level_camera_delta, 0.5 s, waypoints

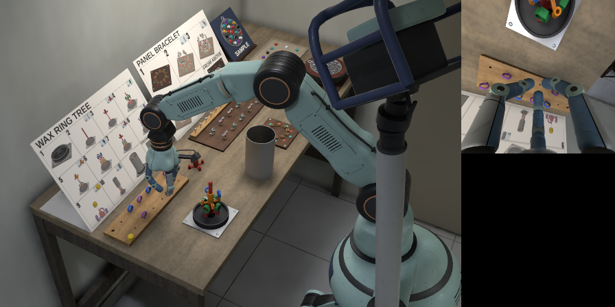R -172 1093 1124, 1 100 -5, -58 -4 -82, 15, tips 0 -16 146, 14 8 146, -14 8 147. Base. Camera 1186, 1 65 76, 100 -1 0

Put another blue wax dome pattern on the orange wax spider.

R416520479504395505499t500500500i500500500m500500500
